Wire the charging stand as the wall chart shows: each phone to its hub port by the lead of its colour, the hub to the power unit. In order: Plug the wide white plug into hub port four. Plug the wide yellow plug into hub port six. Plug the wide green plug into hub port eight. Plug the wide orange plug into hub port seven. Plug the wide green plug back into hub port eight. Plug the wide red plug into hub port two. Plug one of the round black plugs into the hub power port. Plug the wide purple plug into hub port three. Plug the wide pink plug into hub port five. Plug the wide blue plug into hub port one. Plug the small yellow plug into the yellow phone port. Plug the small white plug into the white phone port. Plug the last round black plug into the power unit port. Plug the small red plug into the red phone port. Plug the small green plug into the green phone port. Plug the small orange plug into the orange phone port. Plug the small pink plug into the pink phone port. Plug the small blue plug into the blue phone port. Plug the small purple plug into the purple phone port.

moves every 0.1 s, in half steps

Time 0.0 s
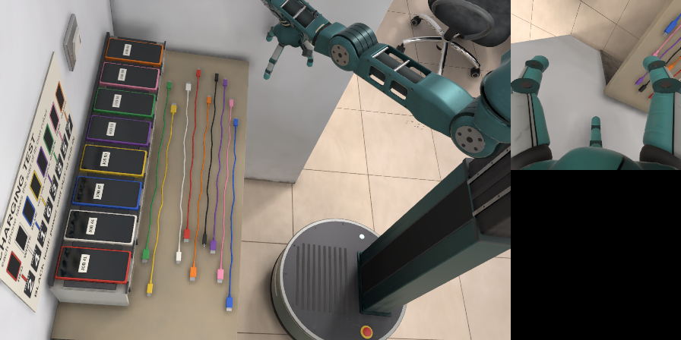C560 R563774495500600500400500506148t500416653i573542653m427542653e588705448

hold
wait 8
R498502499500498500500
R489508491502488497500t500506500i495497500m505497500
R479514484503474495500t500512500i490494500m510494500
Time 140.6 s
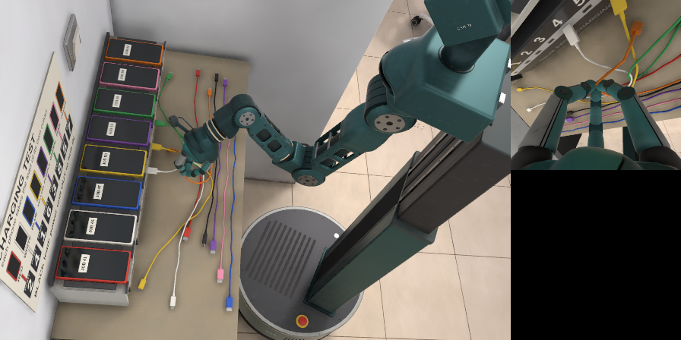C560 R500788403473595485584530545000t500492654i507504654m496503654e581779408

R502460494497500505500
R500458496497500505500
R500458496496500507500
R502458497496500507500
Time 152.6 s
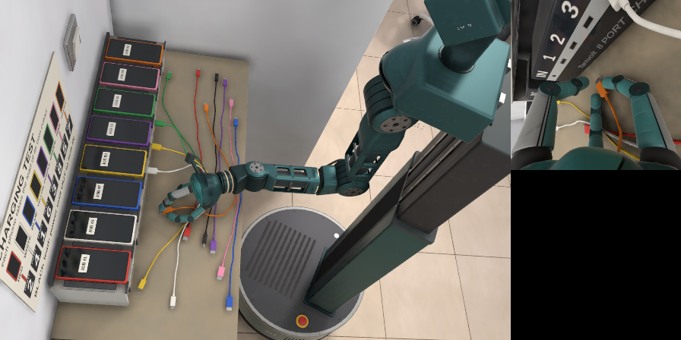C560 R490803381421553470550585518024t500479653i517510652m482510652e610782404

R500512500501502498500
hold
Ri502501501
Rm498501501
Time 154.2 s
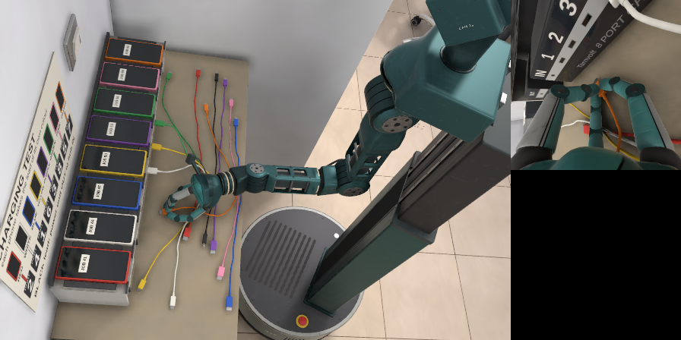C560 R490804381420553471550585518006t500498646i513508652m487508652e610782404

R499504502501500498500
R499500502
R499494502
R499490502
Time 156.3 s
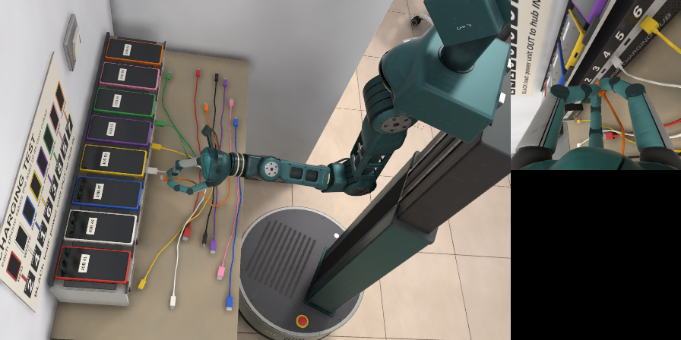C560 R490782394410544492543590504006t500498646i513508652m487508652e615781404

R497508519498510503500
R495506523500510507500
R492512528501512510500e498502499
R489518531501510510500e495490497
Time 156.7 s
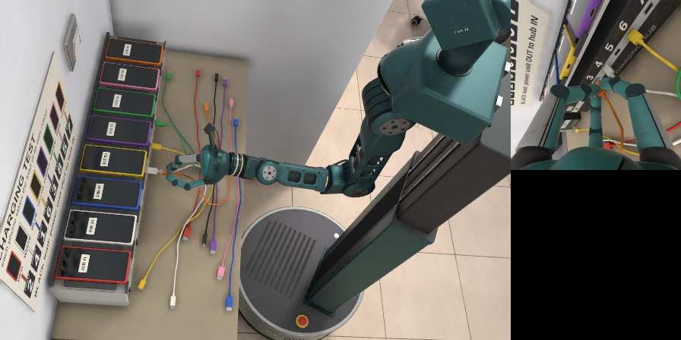C560 R489784400409541499541591500006t500498646i513508652m487508652e615783404

R488520523501508510500
R482526512
R476518508
R476516504
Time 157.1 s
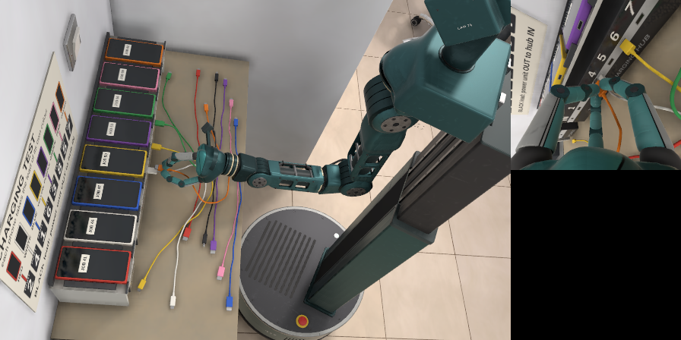C560 R485788403407537502537593499006t500498646i513508652m487508652e611782404

R484514502
R493510500
hold
hold
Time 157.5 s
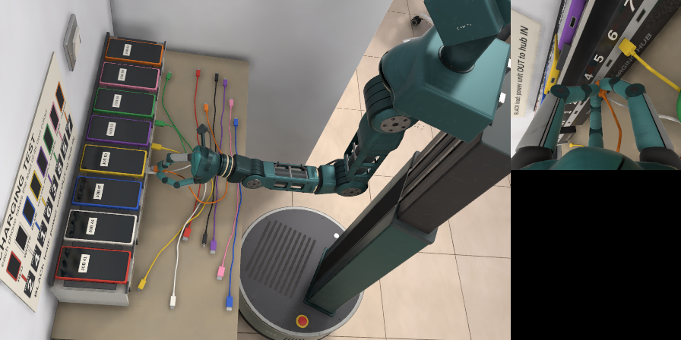C560 R483790403407537502537593499006t500498646i513508652m487508652e609782404

hold
R502500501t500499501i483490490m517490491
R503502502t500494503i490494494m510494495
Rt500487506i499499499m502499499
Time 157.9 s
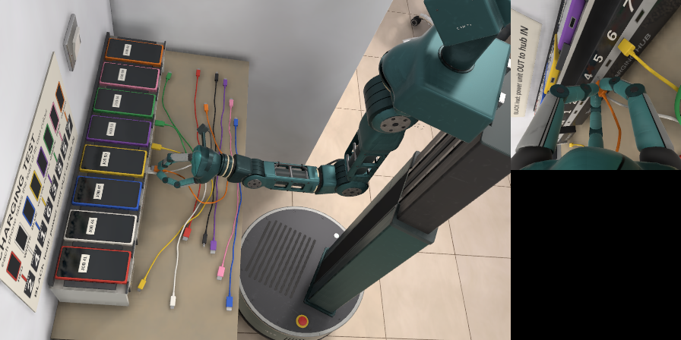C560 R483790403407537502537593499008t500494648i514508652m486508652e610782404

Rt500486505i502501500m498501500
Rt500490504i502501500m498501500
hold
hold
R500502500
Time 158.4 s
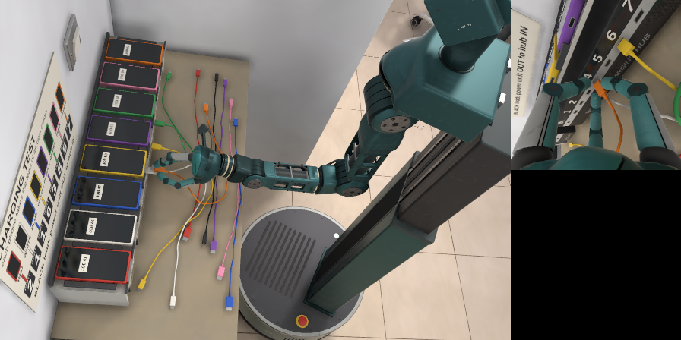C560 R483790404407537502537593499020t500482653i516509653m484509653e610782404

hold
R500502500
R502504501
hold
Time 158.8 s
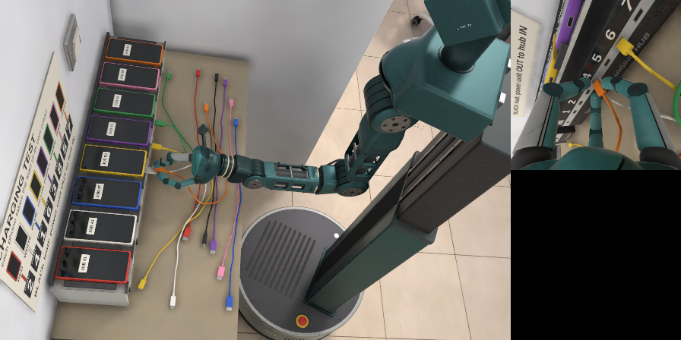C560 R484791404407537502537593499020t500482653i516509653m484509653e610782404

hold
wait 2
R500502500t500506500i496497500m504497500
hold
Rt500506500i499500500m501500500
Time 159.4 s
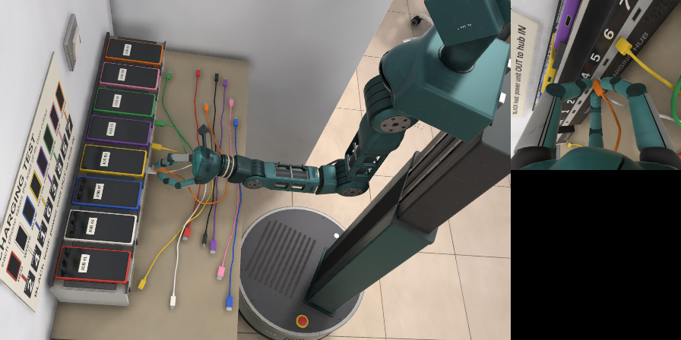C560 R484791404407537502537593499016t500486653i515509653m485509653e610782404

Rt500506499
R501500498t500506500
R503498499t500505500m500500499
Ri498499499m502499499
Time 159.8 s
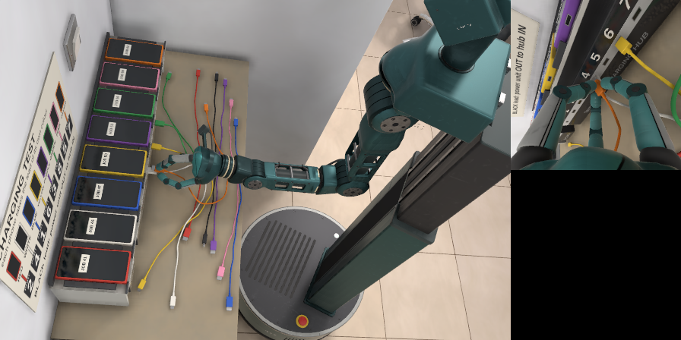C560 R484791403407537502537593499012t500493653i516509653m484509653e610782404

R504494500t500504497i492495496m508495496
R510486499t500509493i483490491m517490491
R518478502t500515489i476486484m524486484
R519474519499504497500t500514491i475485483m525486483
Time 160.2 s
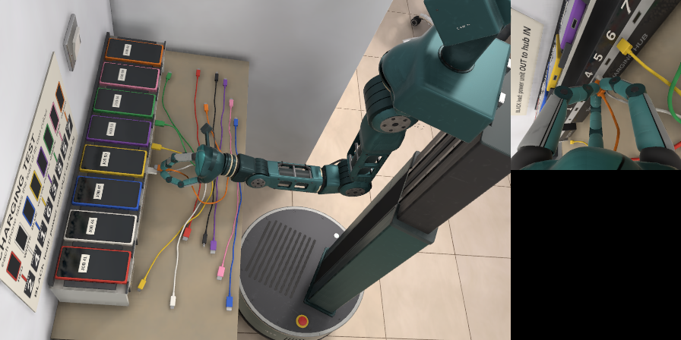C560 R486788404407537502537593499005t500498649i513508652m487508652e612782404

R518474535500508493500t500511493m525486483
R512482534500508493500i475486483
R508492529499506494500m525486483
R506498528500506493500t500509494i475486482
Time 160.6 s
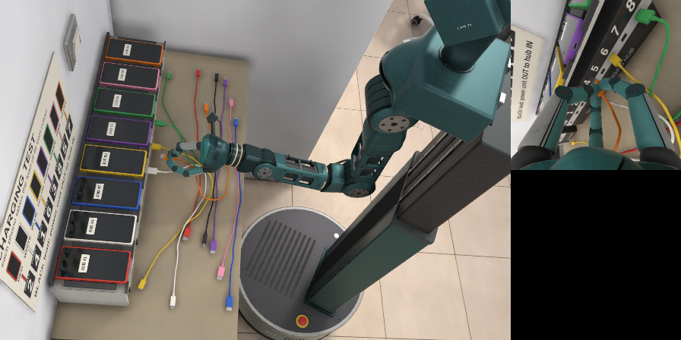C560 R489785410409541506541591496004t500499648i513508652m487508652e615781403

R506496528500506493500
R506494523499502494500
R505494522499502494500
R505498529500502493500i474486482m526486482
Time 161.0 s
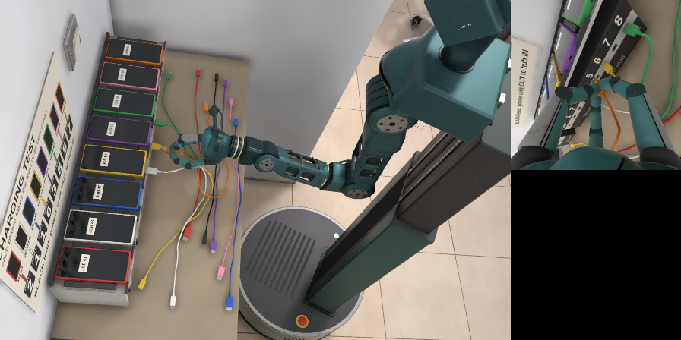C560 R490784415411546509545589495004t500499648i513508652m487508652e615781402

R502500544501500491500t500509495i474486482m526487482
R501502558500496488500i474487482m526487482
R498520563500492486500t500508495i474487482m526487482
R495542559499488483500i474487482m526487482
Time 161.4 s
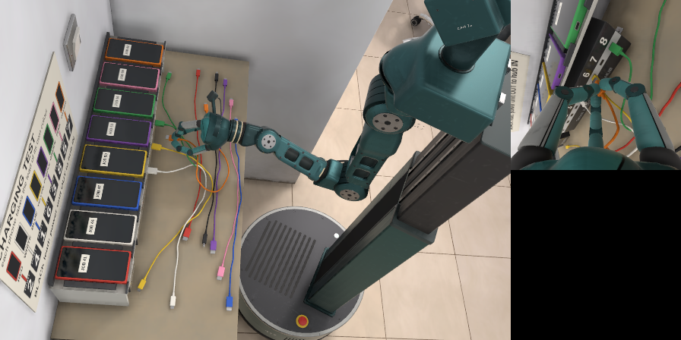C560 R491786426416553506553585496005t500499649i513508652m487508652e610782401

R484542540500490488500i474487482m526487482
R470526521499496494500i474487482m526487482
R474512507t500508495i473487482m526487482
Ri473487482m527487482
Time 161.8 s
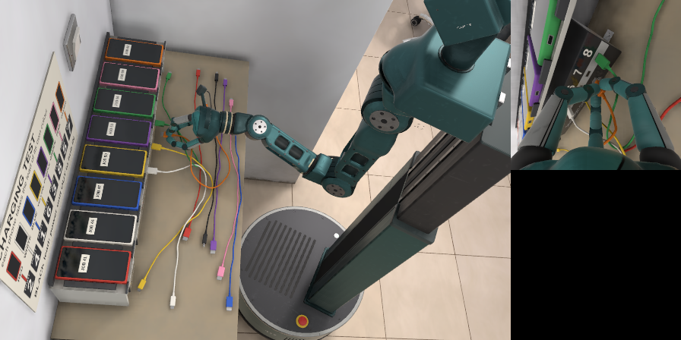C560 R486792432419558502558582498005t500499649i513508652m487508652e603782403

R498500499t500512492i476486483m524486483
hold
hold
R497502498500496507500
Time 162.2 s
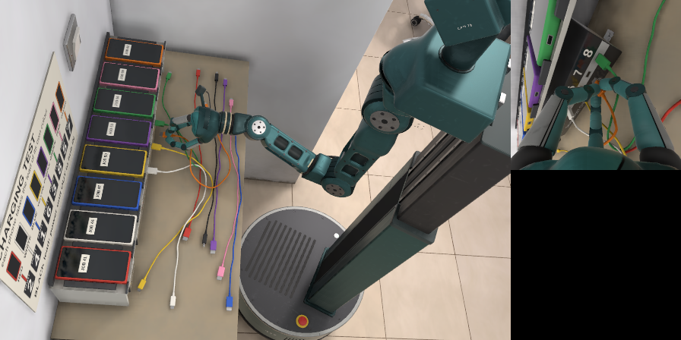C560 R486792432419558502558582498004t500499648i513508652m487508652e603782403

R497502498500496514500
R497504498501496517500
R496502500501496517500
hold
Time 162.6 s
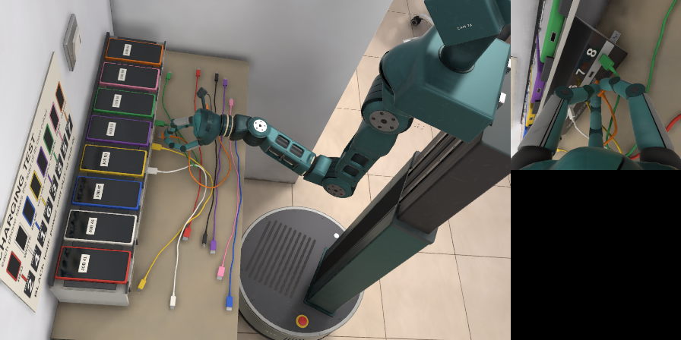C560 R485792431412548500548588500004t500499648i513508652m487508652e603782403

R498500503500500504500
hold
hold
hold
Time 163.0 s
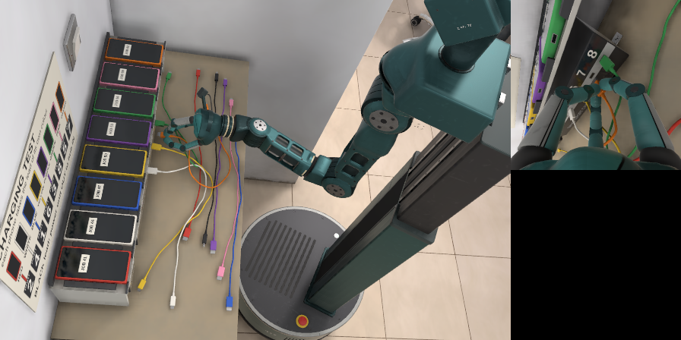C560 R485792432412547500547588500004t500499648i513508652m487508652e603782403

R494500501
R489500502
R487500501
R488500500
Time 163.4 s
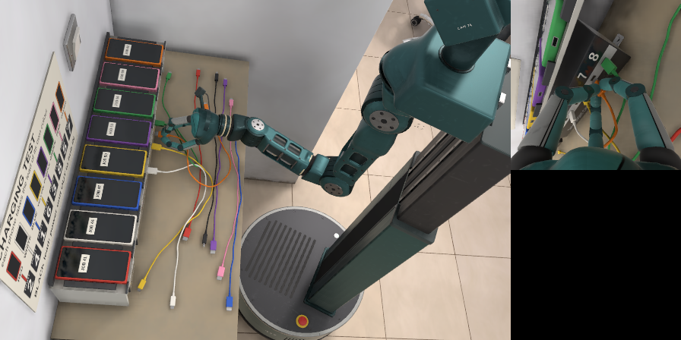C560 R483792432412547500547588500004t500499648i513508652m487508652e602782404

R491500499
R493500500
R493502500
R493502500
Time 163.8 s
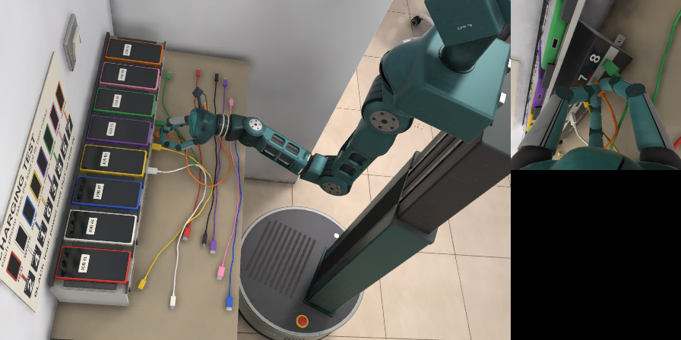C560 R481792432412547500547588500004t500500648i513508652m487508652e601782404

R493500500
R493500500
R493500500
hold
hold
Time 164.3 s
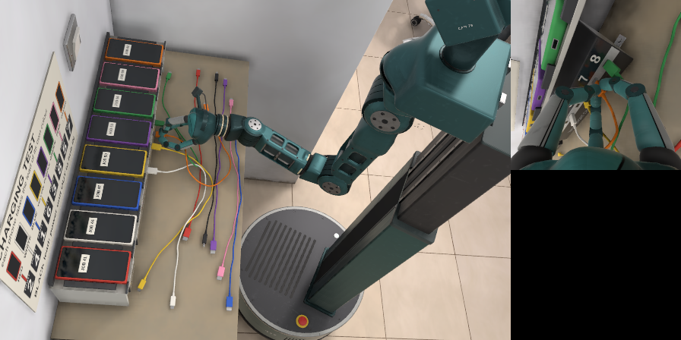C560 R481792432412547500547588500004t500500648i513508652m487508652e600782404

R493500500
R490500501
R487500501
R486500500
R483500501
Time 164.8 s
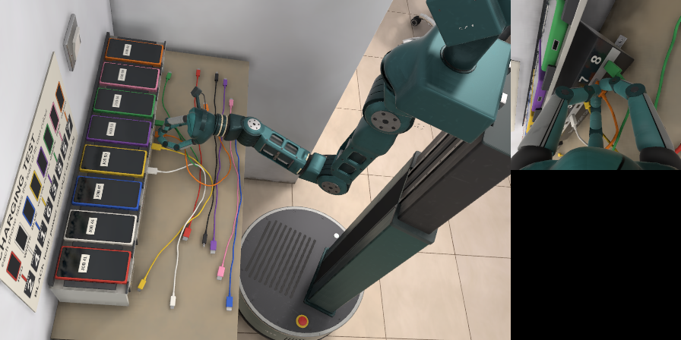C560 R480792432412547500547588500004t500501647i513508652m487508651e599782405

R483500501
R483500501
R480500501
R480502501
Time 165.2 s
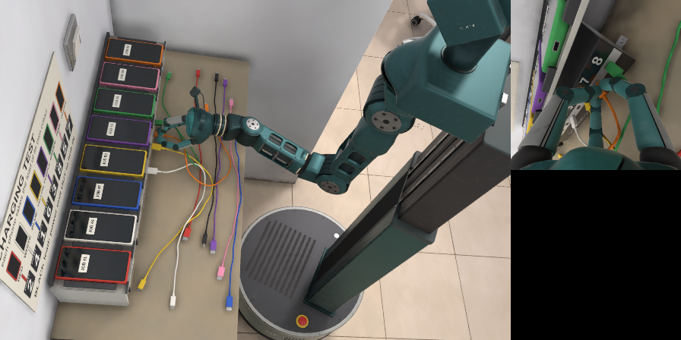C560 R480792432412547500547588500005t500502646i513508651m487508651e599782405

R480502501
hold
R480500501
R484500502
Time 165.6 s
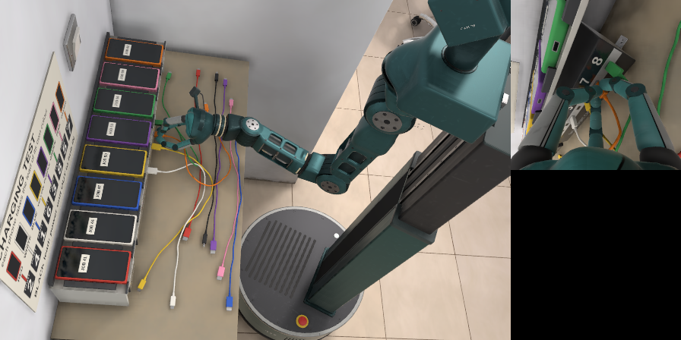C560 R479792432412547500547588499006t500503646i513508651m487508651e598782405

R489500502
R490500501
hold
hold
R492500502t500507495i476486484m524486484
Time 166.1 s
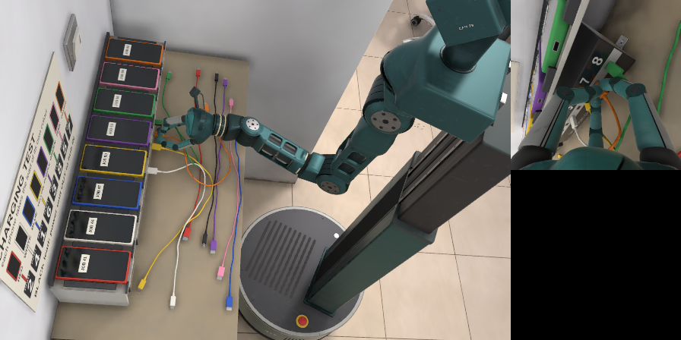C560 R480792432412547500547588500006t500503646i513508651m487508651e599782405

R494500501t500501499i482489489m518489489
R497500501t500488504i493496497m507496497
R499500502t500480506i502501501m498501501
Rt500479506i503502501m497502501
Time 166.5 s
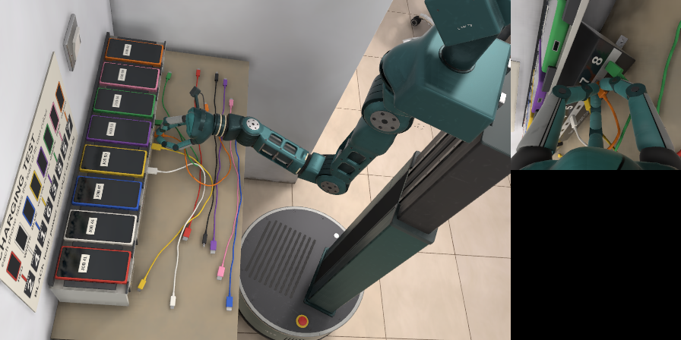C560 R480792432412547500547588500010t500493649i514508652m486508652e599782405

Rt500488503
Rt500496501
R500502500i503501501
R502502501
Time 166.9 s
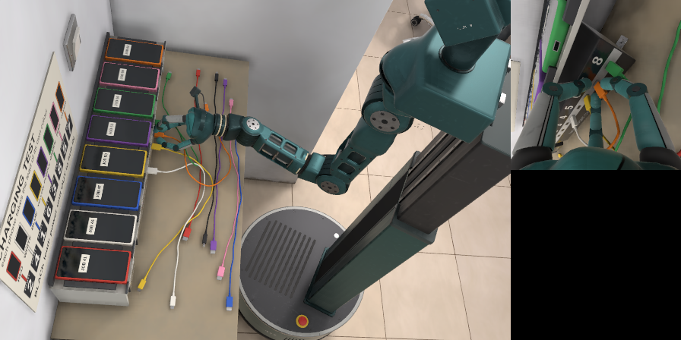C560 R480792432412547500547588500019t500483652i515509652m484509653e599782405

R504502500t500497502
R509502501i503502501
R510502499t500497501
Rt500500499
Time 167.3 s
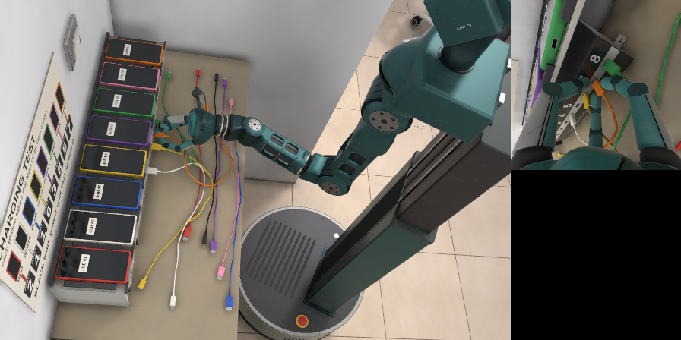C560 R481793432412547500547588500022t500480653i516509653m484510653e600782404

Rt500501499
R502500501
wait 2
Ri501501500m501500500
Rt500503500i498499500m503498500
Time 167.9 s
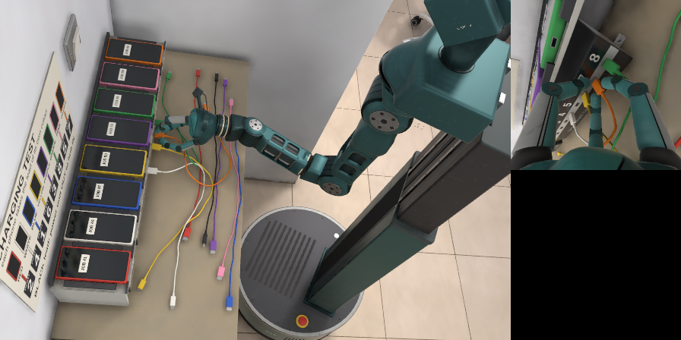C560 R482793432412547499547588500021t500481652i516510653m484510653e601782404

Rt500505500i496497500m505497500
Rm505497500
Rt500505500i500500499m501500499
R499500502t500505500i500500499
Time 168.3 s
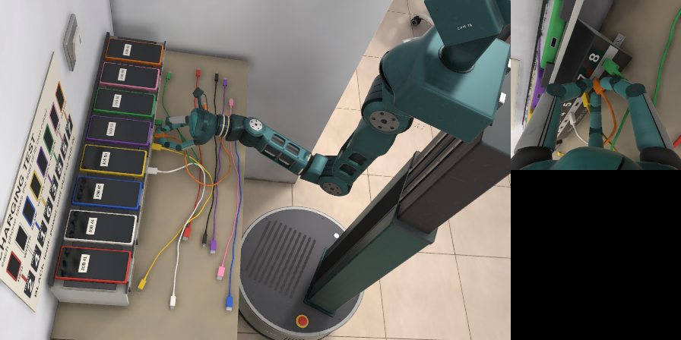C560 R482793432412547499547588500015t500486652i515509653m485509654e601782404

Rt500505500
R497500501t500505500
Rt500505500
Rt500505500
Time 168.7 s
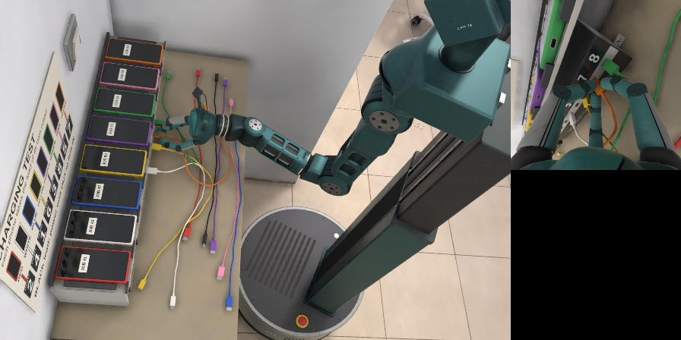C560 R481793432412547500547588500012t500493653i515509653m485509653e601782404

R497500501t500505500
R494500501t500505500
R490500501t500505497i492496496m508495496
R488500500t500514491i480489489m520488489
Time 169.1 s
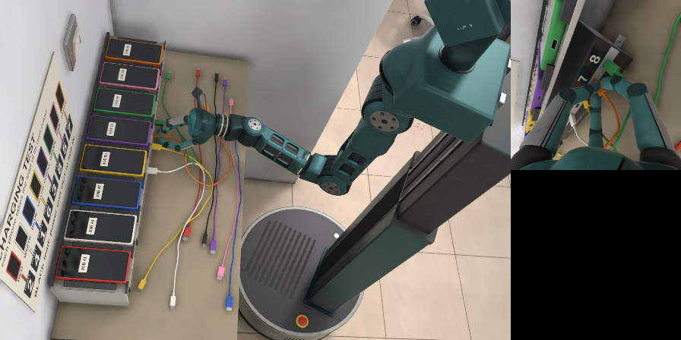C560 R481792432412547500547588500007t500499652i515509652m485509652e600782405

R488500500t500520485i470483479m530483479
R487500501t500520485i469482477m531482477
R484502502
R483502501i470483478
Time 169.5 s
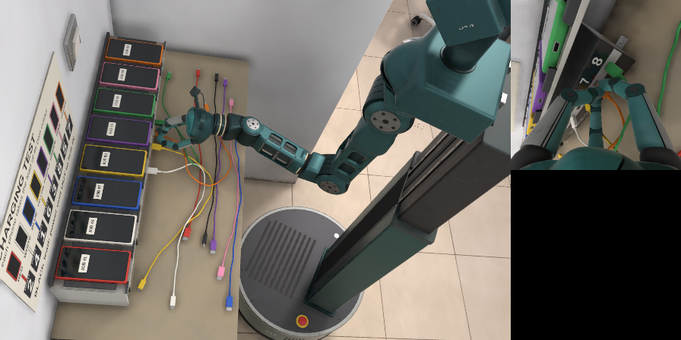C560 R480792432412547500547588500010t500512642i512507651m488507651e599782405

Rt500506496
R483500501t500498502
Rt500498503m530483477
R497502501500500500500t500500501i470483477
